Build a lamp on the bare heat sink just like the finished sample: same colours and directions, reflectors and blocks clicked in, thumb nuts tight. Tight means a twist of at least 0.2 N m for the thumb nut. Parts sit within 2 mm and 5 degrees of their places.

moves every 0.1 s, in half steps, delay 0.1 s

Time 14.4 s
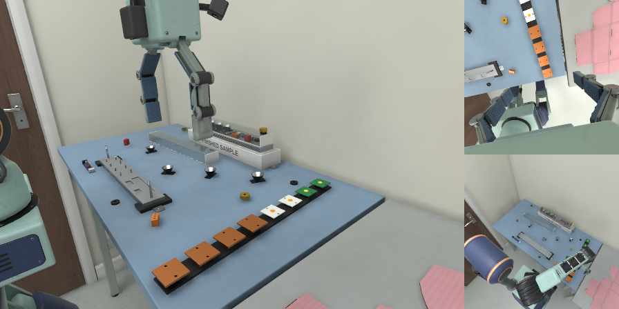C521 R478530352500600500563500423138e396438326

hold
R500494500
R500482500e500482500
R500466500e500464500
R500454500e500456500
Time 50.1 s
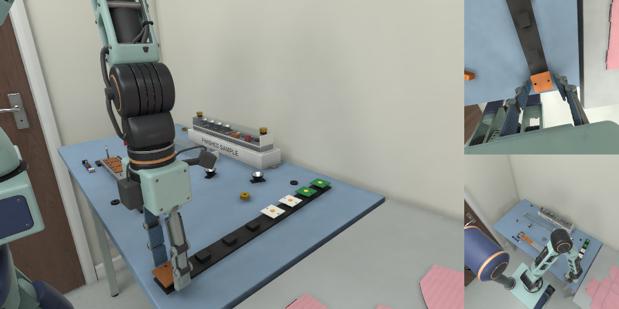C521 R471585340500600500566500425060e443435368

hold
hold
R500500500500500500474
hold
hold
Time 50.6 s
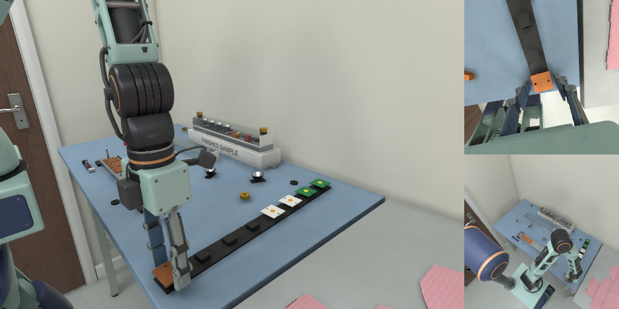C521 R471585340501600500566500425052e444435368

hold
hold
hold
hold
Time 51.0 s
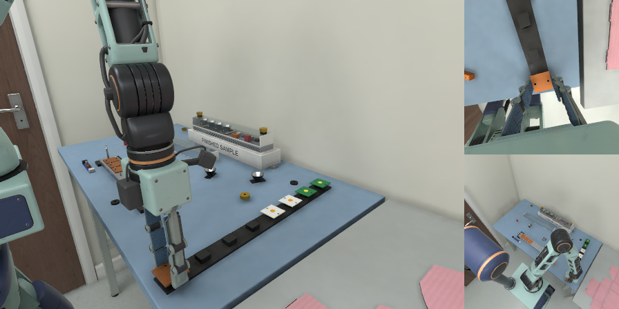C521 R471585340501600500566500425045e444435368

hold
R500484500
R499468502
R495452508500498500500
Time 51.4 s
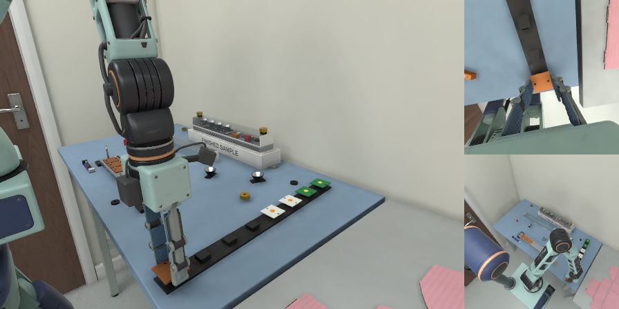C521 R472582340501600500566500425045e442434368

R491442518499494502500
R480448535499486502500
R469462554500478500500
R459474574500468500500
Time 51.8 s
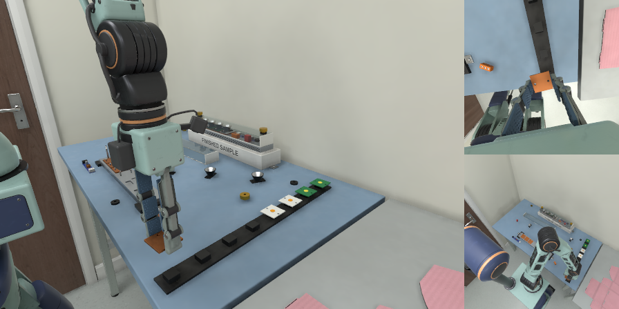C521 R468571346501600500572499430045e428427370

R455482587501462503500
R460490598501460503500
R466496602502460501500
R464498606502460501500e464498515
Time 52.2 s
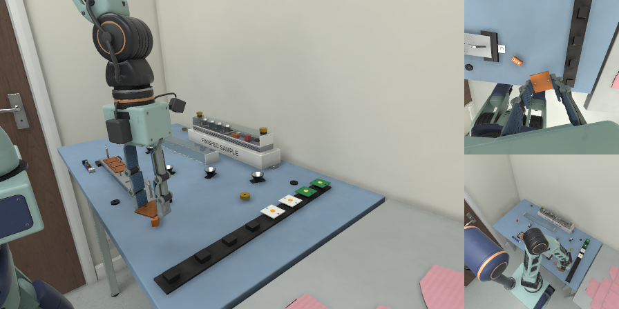C521 R459567369500600499590499457045e411422370

R455498602502462501500
R444496600502460501500
R437496593502460501500
R435496589503460502500
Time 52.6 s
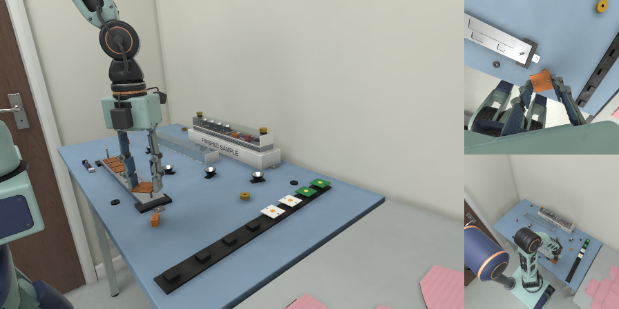C521 R449567388501600499598499482045e405422372

R433498588503460502500
R440498588502462501500
R447496592502462501500e475508531
R449496596502460501500e475512538
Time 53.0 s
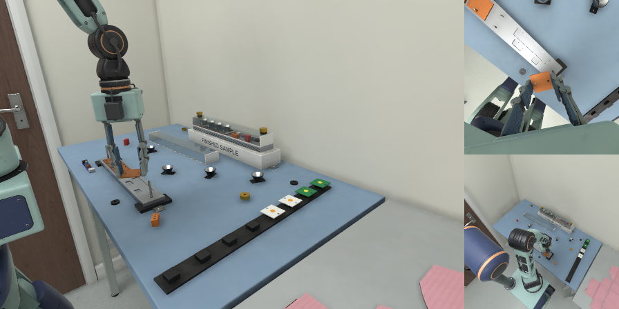C521 R435567408501600499599499512045e399422374

R448498597502460501500e478514538
R448498597502460501500e479516539
R449498596502460501500e483518541
R454508589502464501500e485522548
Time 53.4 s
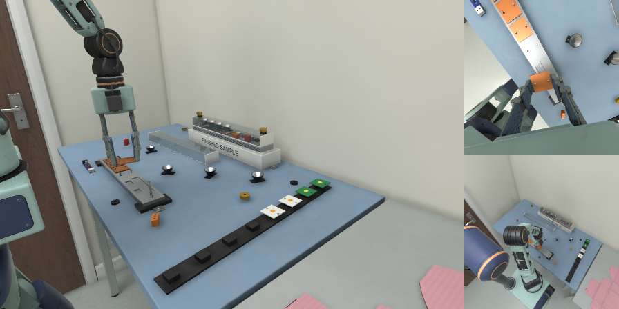C521 R421566432501600499589500545045e392427386

R462522576502470501500e488528552
R474540555503478502500e495532554
R485554531503488502500
R494548513502494501500
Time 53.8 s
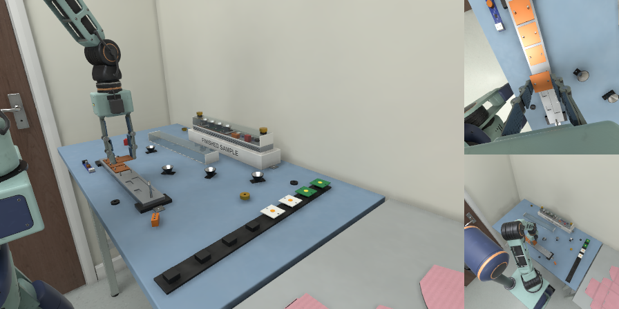C521 R415573443500600499581500559045e390431395

R499534504
R502518501
R502508501
hold
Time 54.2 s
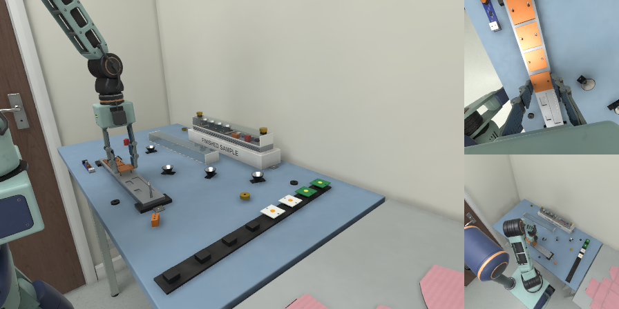C521 R415580444500600500580501561045e391436401

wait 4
R501504498
R501510498
R499512497
R500508500
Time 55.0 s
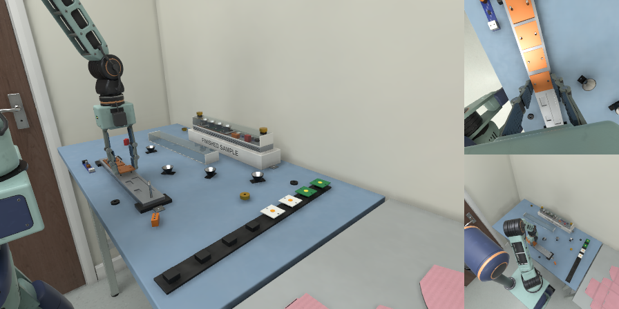C521 R415581444500600500580501560045e392436402

R500504500
R500502500
hold
hold
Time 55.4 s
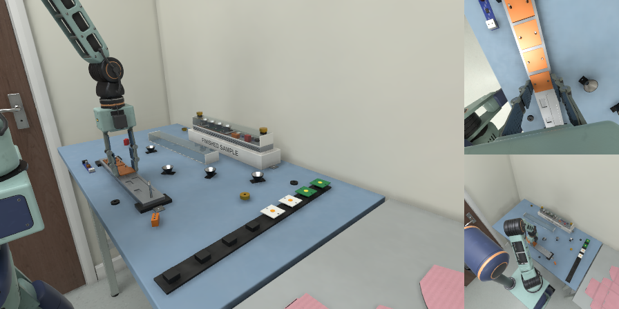C521 R415582444500600500580500560045e392437403

R500502500
R500506500
R500506500
R500504500500500500511
R500502500
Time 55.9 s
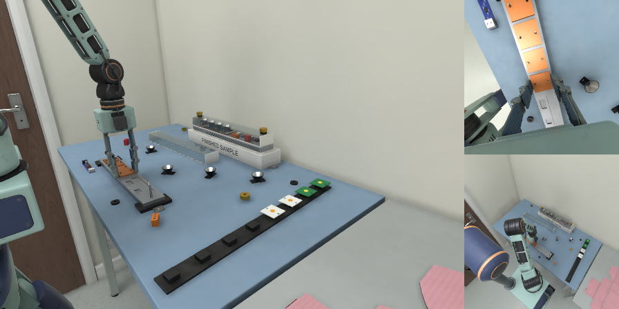C521 R415583444500600500580501561045e392437404

hold
hold
R500498500
R500486500
R504472498500502500500
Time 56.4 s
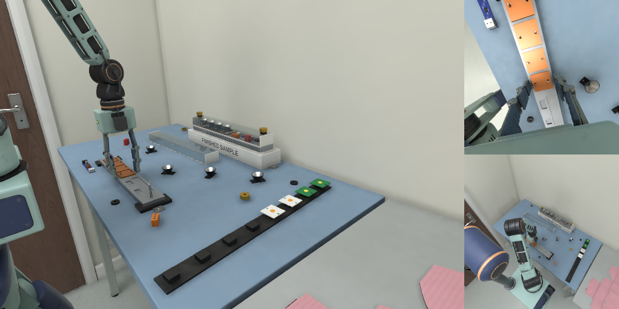C521 R415583444500600500580501561056e392437404

R520460487500510500497
R544456474500518500500
R572466459500528500500
R596482445500538500500
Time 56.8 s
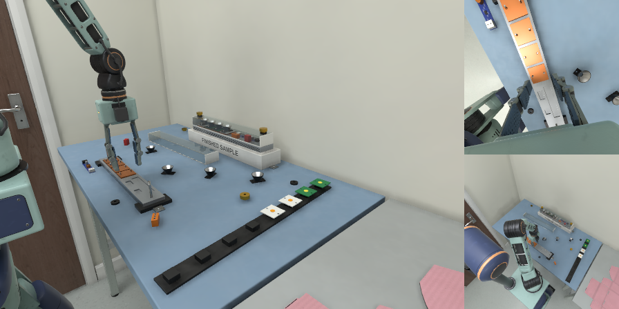C521 R419575441500600500584500555053e393433397

R604494439499544502500e539498492
R607498439500544500500
R604500439498542499500
R608500437498544499500
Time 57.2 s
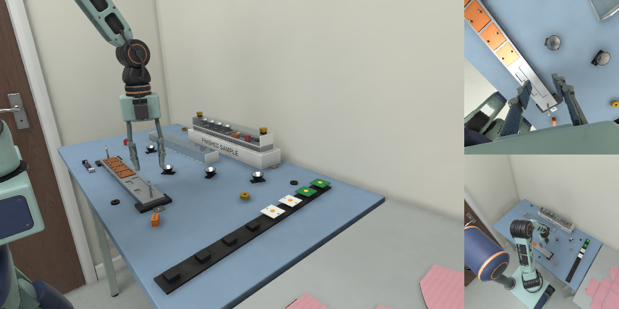C521 R441573429499600501596501527053e402431394

R607500439498544499500
R606500440498544499500e548516510
R609500440499544497500e552520512
R607500439501544498500e556522510
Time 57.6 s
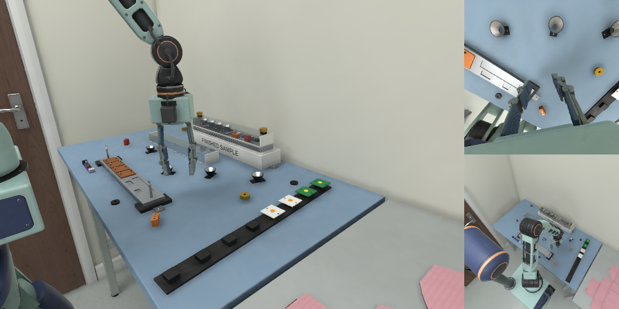C521 R465573415499600500600501493053e414434395

R608500437500544500500
R607500439498544499500
R609498440499544497500
R606498440499544497500
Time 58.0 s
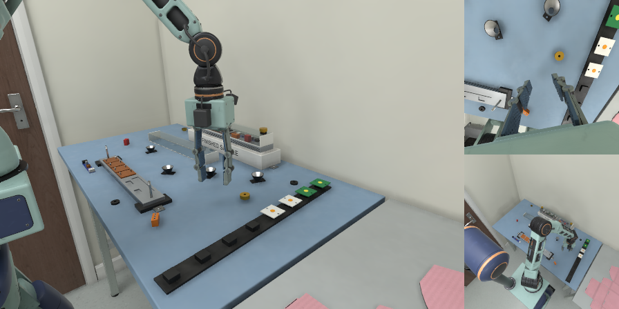C521 R489573402499600500592501460053e428440397

R602498440499542497500
R596502445501538498500e562544500
R575514458501530498500e554544502
R552528472498522499500
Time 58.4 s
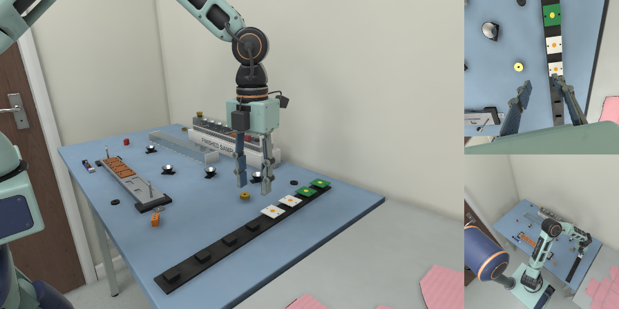C521 R512573389499600501575501433053e442449397

R527532484499512497500
R508528496
R500516500
R500508500
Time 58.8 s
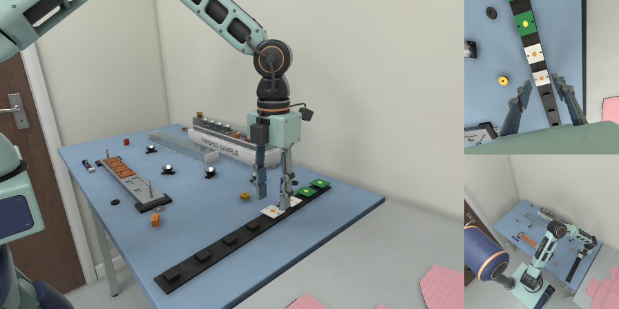C521 R519579385500600501567501426053e450455397

R500502500500500500500
hold
R500500500
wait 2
R500510500
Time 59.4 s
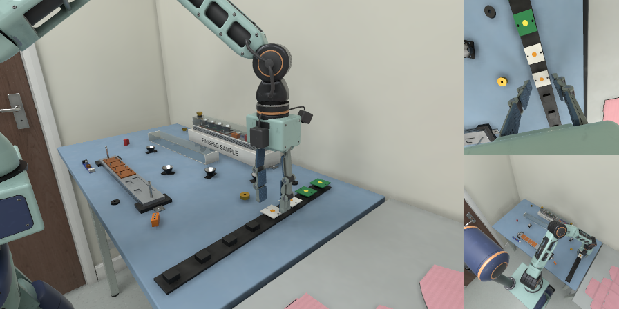C521 R519580385500600501567501426053e450456397

R500520500
R502522501
R502518501
R500510500
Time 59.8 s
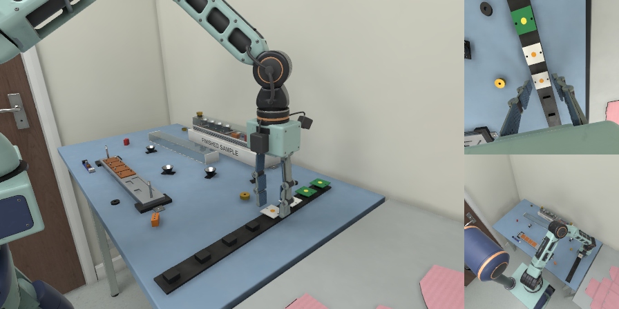C521 R519583385500600501567501426053e451457397

R500504500
hold
R500500500500500500475
hold
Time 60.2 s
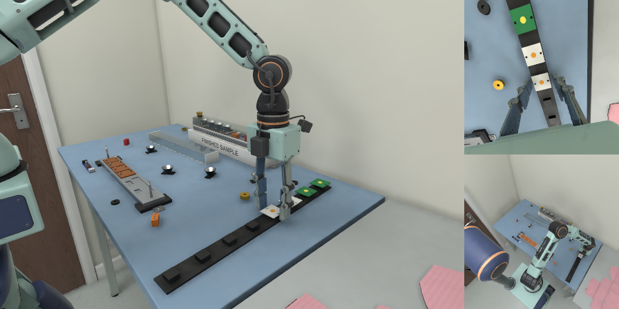C521 R519585385500600501567501426053e452458397

hold
hold
hold
hold
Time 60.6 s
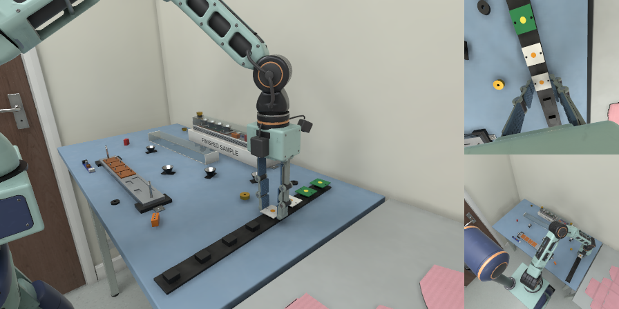C521 R519585385500600501567501426039e452458397

hold
hold
R500486500
R496470502
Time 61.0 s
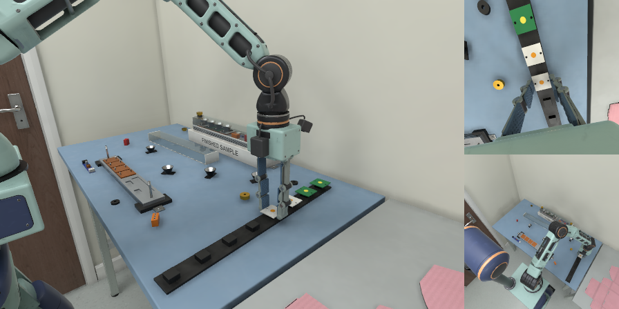C521 R519584385500600501567501426039e452457397

R480458513500494500500
R461458527500488500500
R441468543499480502500e444462513
R424482553499474502500e439466517
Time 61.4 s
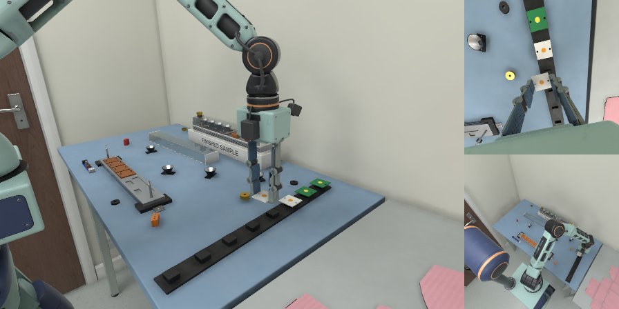C521 R513576389501600501572500430039e446451397

R413492560499470502500
R409496562499470502500
R411498563499470502500
R411500563500470500500
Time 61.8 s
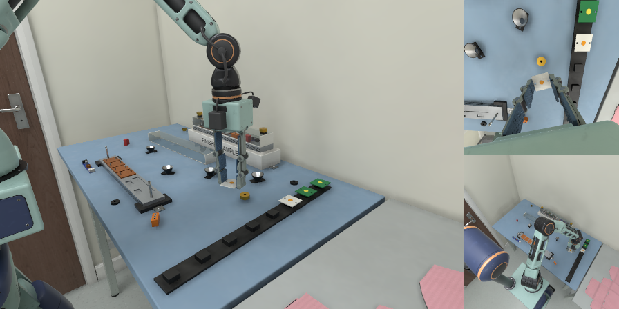C521 R494574402500600500585500448039e432443399

R410500565502470501500e441480507
R410500565501470503500
R412500562499472502500
R409500562499470502500
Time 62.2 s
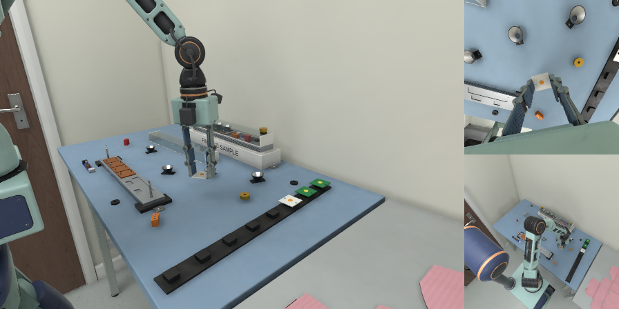C521 R474574416500600500595500469039e419439400

R412498562502470501500
R413498563502470501500
R411498563499470502500e449496505
R412500562499472502500e448500509
